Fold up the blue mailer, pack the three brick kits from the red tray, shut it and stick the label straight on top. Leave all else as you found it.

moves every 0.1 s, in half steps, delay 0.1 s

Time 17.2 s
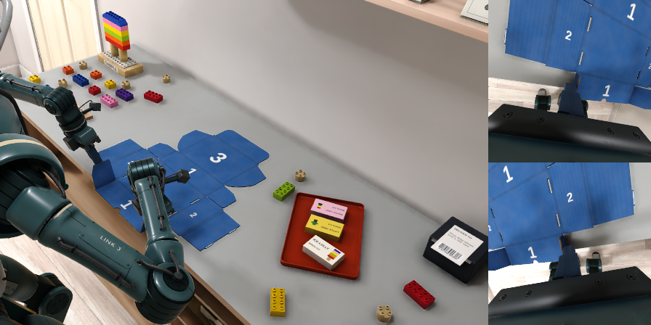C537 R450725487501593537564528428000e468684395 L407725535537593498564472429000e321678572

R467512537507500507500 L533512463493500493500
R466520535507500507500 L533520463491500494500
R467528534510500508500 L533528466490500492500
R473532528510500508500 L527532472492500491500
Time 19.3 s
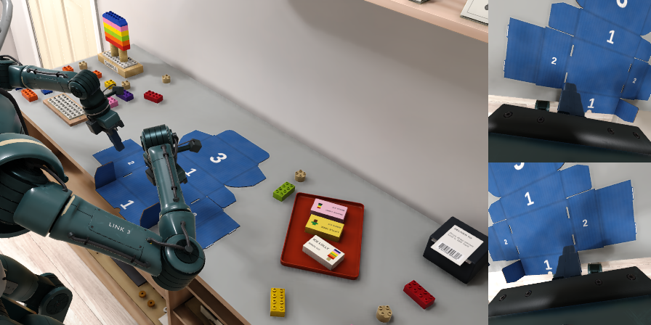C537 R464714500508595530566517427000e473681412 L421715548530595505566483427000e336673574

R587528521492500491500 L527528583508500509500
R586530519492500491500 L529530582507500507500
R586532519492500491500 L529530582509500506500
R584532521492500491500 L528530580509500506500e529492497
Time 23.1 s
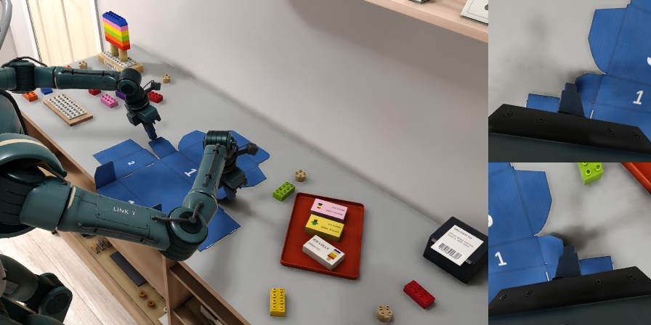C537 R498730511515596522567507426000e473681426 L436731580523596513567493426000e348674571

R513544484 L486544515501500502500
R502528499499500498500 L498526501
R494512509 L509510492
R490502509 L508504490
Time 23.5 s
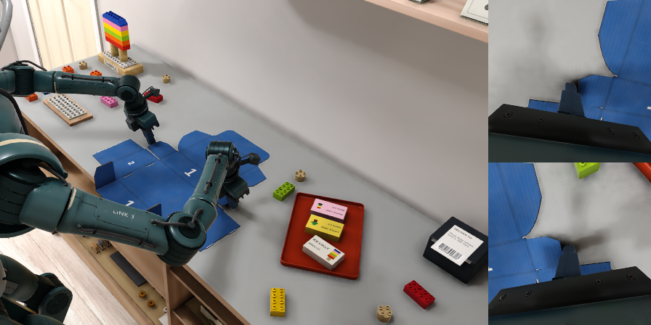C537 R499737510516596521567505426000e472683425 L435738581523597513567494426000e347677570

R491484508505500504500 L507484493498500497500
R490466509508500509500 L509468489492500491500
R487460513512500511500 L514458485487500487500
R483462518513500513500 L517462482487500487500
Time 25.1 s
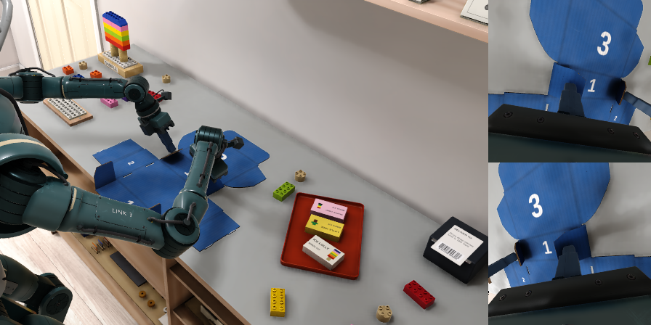C537 R480730532494589545562538432000e467688434 L455731560544589490562462431000e355681565

R487528513506500506500e494510502 L512528485496500493500
R491522508 L506520491497500495500
L504512495
R498504501501500502500
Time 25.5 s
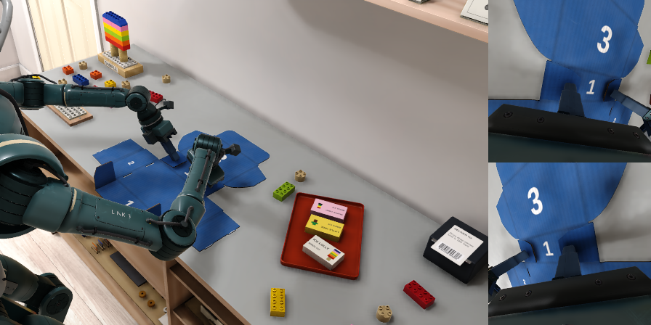C537 R478734534492588547561542433000e466689434 L456735557547587487561458432000e355684563

hold
hold
R502480499495500496500 L498482501503500505500
R505456497492500491500 L497458502508500509500
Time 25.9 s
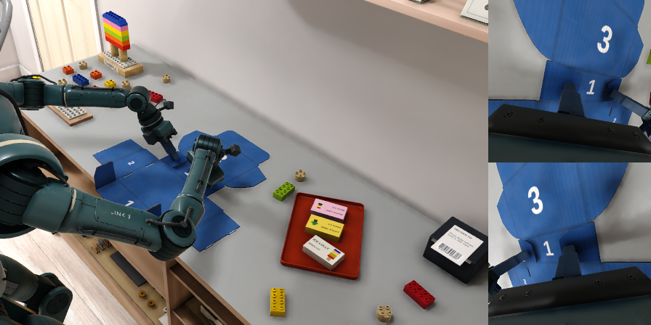C537 R477734534492588547561542433000e466689434 L456735557546588487561458432000e355684563

R513432487487500487500 L487432513513500513500
R520424469483500485500 L471424525515500514500e500450524
R527434440483500485500 L443434534516500513500e472454533
R530454412485500486500 L415452538517500515500
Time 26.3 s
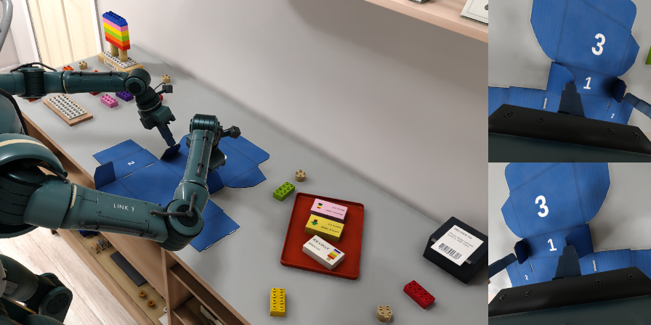C537 R481719527502593537565527429000e471681433 L450720562537593498564472428000e354674569

R529476401487500487500 L405474538515500514500
R526490403486500490500 L405490535512500514500
R522512411487500492500 L412512531509500510500
R521526416490500492500 L418528529508500509500
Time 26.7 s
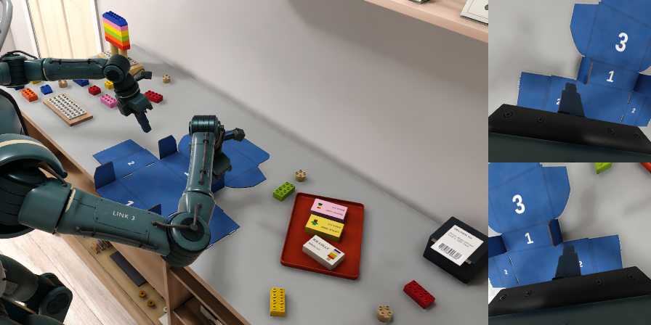C537 R487716506510595528566515426000e474679417 L430717569529595507566485427000e340671574

R520534419493500493500 L421534527507500507500
R519534422493500493500 L421534527507500507500
R518536420491500494500e496486433 L421536527508500509500
R518534420491500494500 L423536525508500509500
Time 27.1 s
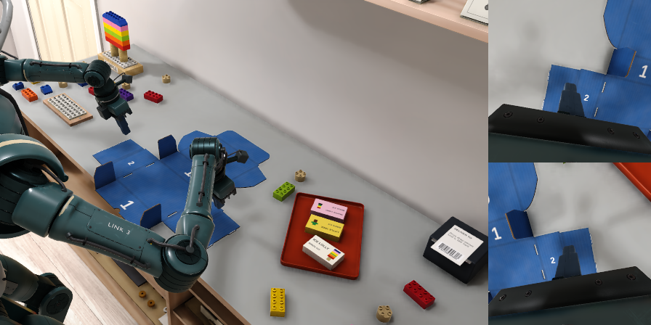C537 R491723489515596522567507426000e473677402 L413725575524596513567493426000e325672575

R518534420491500494500 L423534525507500507500
R517532426493500493500 L426532526507500507500e440486497
R512520453 L455518516
L485506506
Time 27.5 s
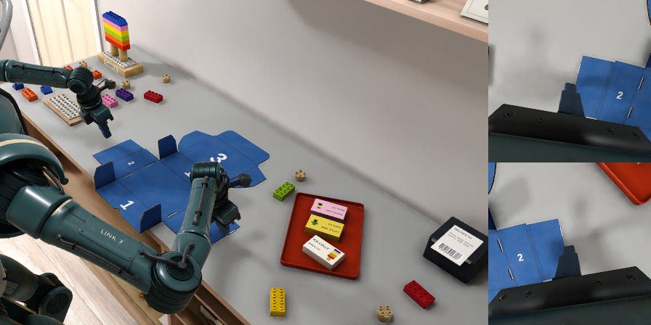C537 R494729475519596518567500426000e472675392 L400730580519597517567500426000e315670574

hold
hold
R494526502 L505526497
R492548503 L507548493
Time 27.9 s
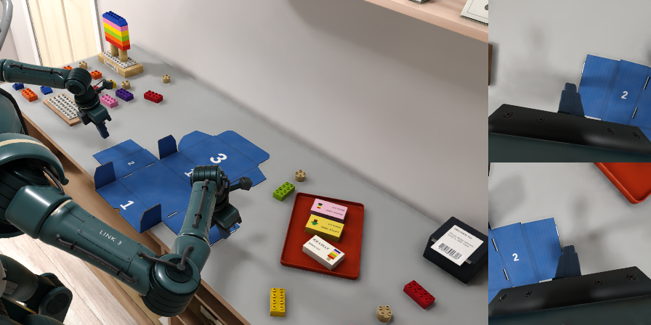C537 R495730475519596518567500426000e471674391 L399731580520597517567500426000e314669574

R490544507 L509544492
R491522508 L507520493
R491508508 L508506490
R491502508 L509504489
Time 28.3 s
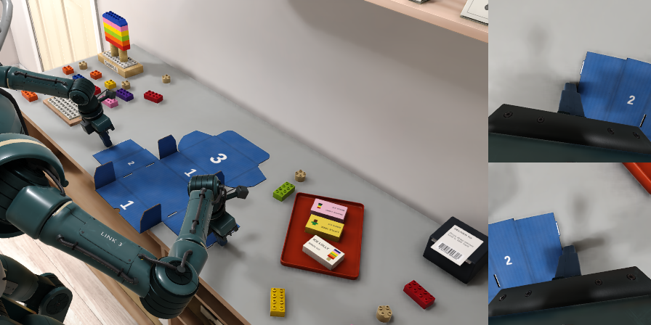C537 R492737476519596518567500426000e470678392 L401738578519597518567500426000e316673573

L508504490
R496502505
R499502503500500500500 L504504495
hold
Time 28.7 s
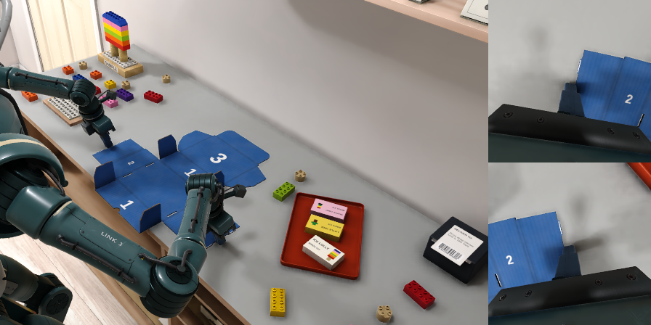C537 R492737477520596517567500425000e470678393 L402738578519597518567501426000e317673573

R499498503 L504500495
R498484504502500503500 L506486494496502498500
R496464508506500506500 L507466493493502493500
R489444512510500508500 L509442489491500490500
R484432516512500511500 L513430484488500489500
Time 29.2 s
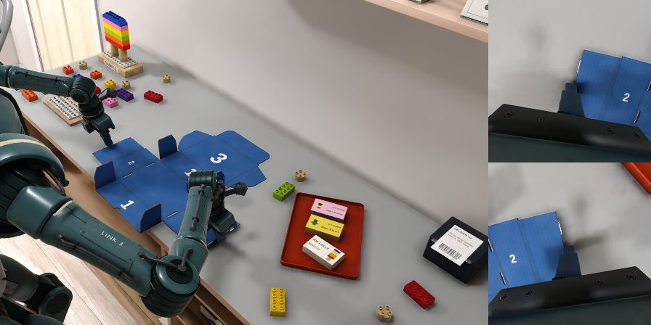C537 R492734477518597519566502425000e471677392 L402735577520597516567498426000e316672574

R481428522513500513500 L521428478487500487500
R483440521513498513500 L520440479488502489500
R504488495506498506500 L497488502
R524530474499496498513 L474538530501500502500
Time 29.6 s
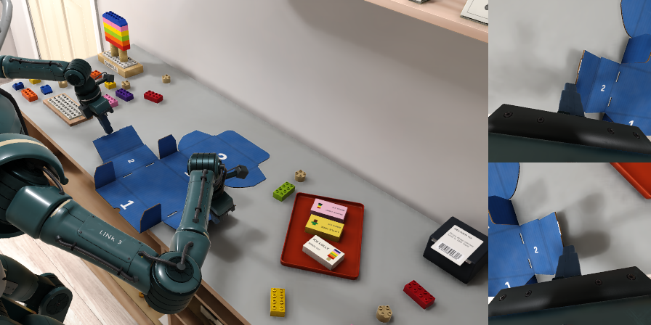C537 R488720481510596528566514426000e472674391 L405721574528596507566486426000e313668574

R509522492494474494500 L470580535507498507500e487510495
R478486532494450494525 L484592526510500508500
R461466553494438494500 L493564512
R457464554494436494520
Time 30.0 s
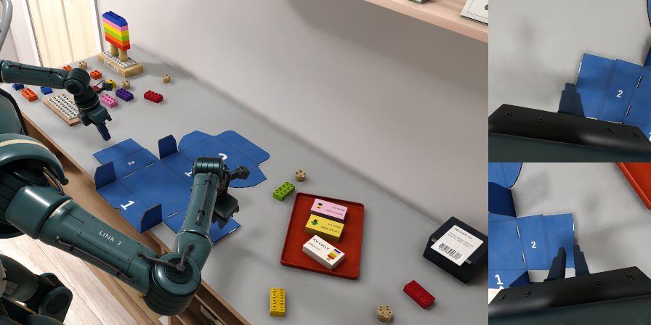C537 R488722482507596526582509444024e473674395 L400737580524596512566493426000e312672573

R457470554494434494500
R458478555495436496517e514496563
R457488558495436496500
R458496560494436494516
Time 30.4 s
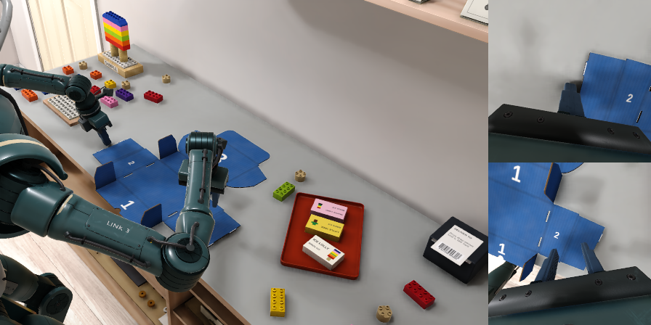C537 R479716494499597523599504488052e476674409 L400737580524596512566493426000e312671573

R458506562496436493500
R458510562497436495515
R458512562495434496500
R461514560494438494511
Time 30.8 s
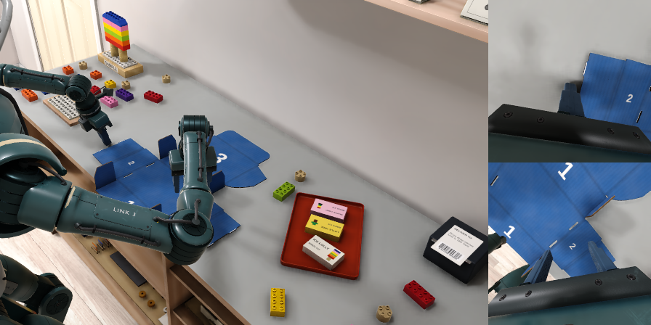C537 R470717507493598517594501535076e475675426 L400738580524596512566493426000e312672573

R465528552497448495500
R474542540498460497500
R486564522499476498500
R496578508
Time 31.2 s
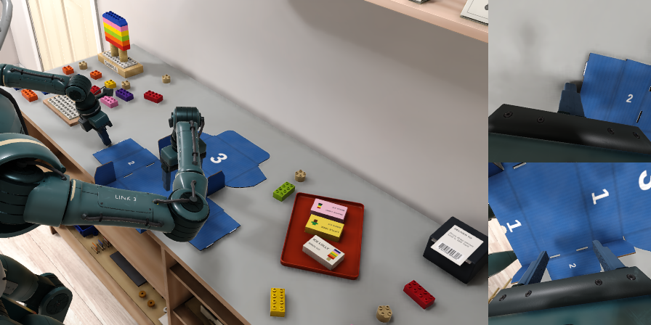C537 R463724517490599511575500566084e472677437 L400737580524596512566493426000e312672573

R499568498
R502546499
R500534500
R500530500
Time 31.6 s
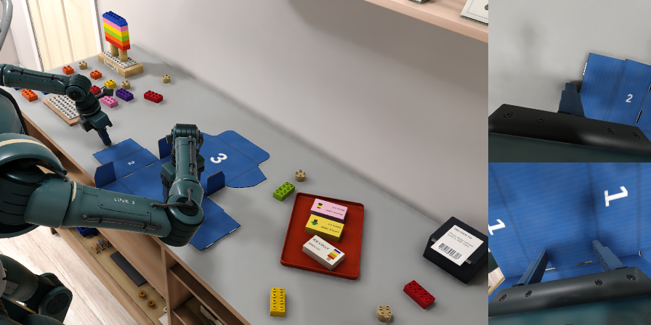C537 R463737518490599511575500567084e470682436 L400737580524596512566493426000e312671573

R499524498
hold
hold
R499524498
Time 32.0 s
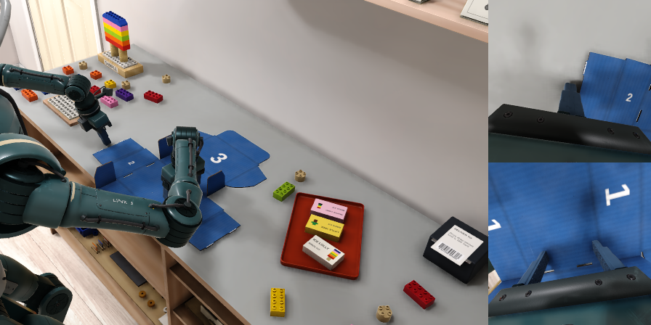C537 R463737518491599511575500567083e469682437 L400737580524596512566493426000e312671573

hold
hold
L504502502
L505502504
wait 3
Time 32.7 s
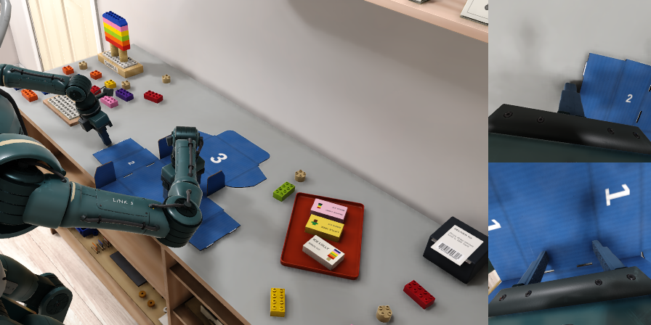C537 R463737518491599511575500567083e470682437 L400737580524596512566493426000e313672573

L512502492502500503500
L519502482
L518496483497500499500
L510482491489500491500
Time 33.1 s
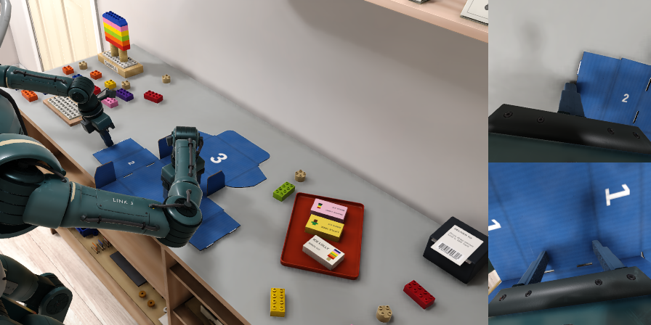C537 R463737518491599511575500567083e470682437 L402737578523596513567494426000e315673573

L514458488479500480500
L518436483472500473500
L526426475467500469500
L534426468464500469500
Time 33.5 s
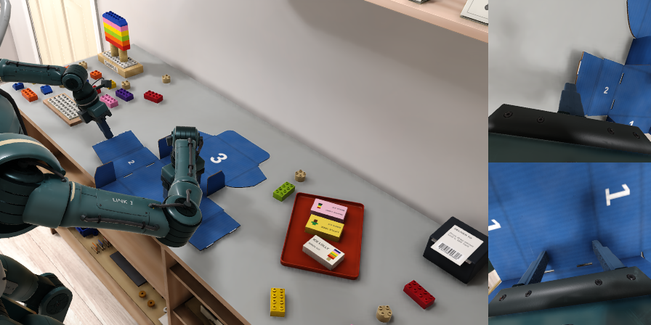C537 R463737518491599511575500567083e470682437 L404727576536593499565474428000e310670573

L539432461465500470500
L543442456469500472500
L548460450478500479500
L551476446487500487500
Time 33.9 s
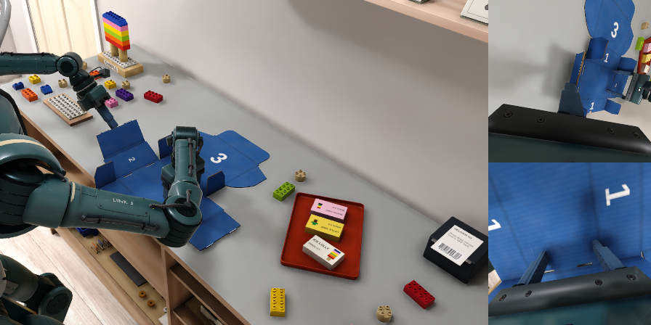C537 R463737518491599511575500567083e470682437 L413713566555580478556445438000e308669573

L552500448
L550524452500500500500e546518503
L541540458503500505500
L536544464507500507500
